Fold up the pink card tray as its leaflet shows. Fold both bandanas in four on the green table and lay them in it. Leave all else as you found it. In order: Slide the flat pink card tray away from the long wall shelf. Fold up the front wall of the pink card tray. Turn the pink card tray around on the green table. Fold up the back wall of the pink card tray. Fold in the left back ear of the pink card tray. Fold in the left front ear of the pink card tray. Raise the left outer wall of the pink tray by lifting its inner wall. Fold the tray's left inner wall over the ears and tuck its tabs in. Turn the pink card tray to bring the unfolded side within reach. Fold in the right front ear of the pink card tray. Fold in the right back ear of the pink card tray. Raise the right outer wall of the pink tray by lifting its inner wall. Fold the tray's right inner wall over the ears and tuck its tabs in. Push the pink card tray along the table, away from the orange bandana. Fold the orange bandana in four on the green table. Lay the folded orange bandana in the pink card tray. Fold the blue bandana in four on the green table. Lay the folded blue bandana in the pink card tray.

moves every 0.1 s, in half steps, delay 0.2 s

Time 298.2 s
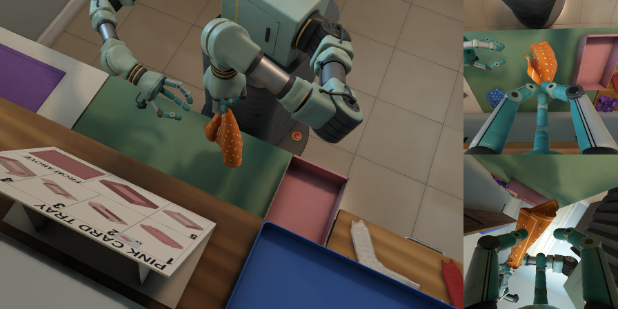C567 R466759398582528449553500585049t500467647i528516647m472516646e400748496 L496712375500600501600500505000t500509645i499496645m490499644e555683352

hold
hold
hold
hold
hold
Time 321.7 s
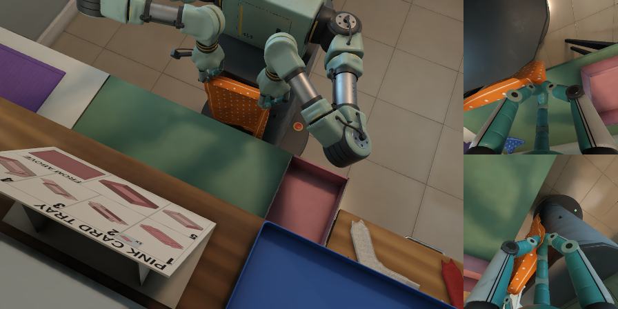C567 R484756424500600500543500590000t500493647i509502648m500503645e417688439 L530756402500600500596500471000t500509645i499496645m490499644e571718351

hold
hold
hold
hold
hold
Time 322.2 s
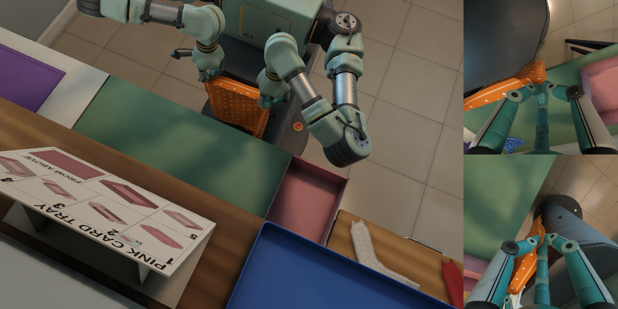C567 R484756424500600500543500590000t500493647i509502648m500503645e417688439 L530756402500600500596500471000t500509645i499496645m490499644e571718351

hold
R489502495 L492502494500506500500
R479508485e486506515 L480508486500510500500
R470512480 L471512481500514500500
R468514479 L468514479500516500500
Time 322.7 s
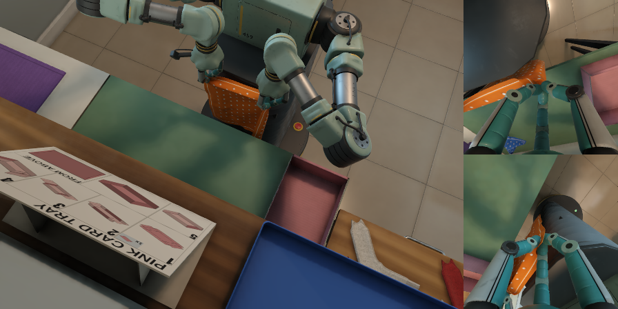C567 R484756424500600500543500590000t500493647i509502648m500504645e417688439 L529756402500600500595500469000t500509645i499496645m490499644e572718351

R466514478 L468514479500516500500
R465516480 L466516478500516500500
R463518479 L464518478
R464522478 L465522476
R463524475 L464524473
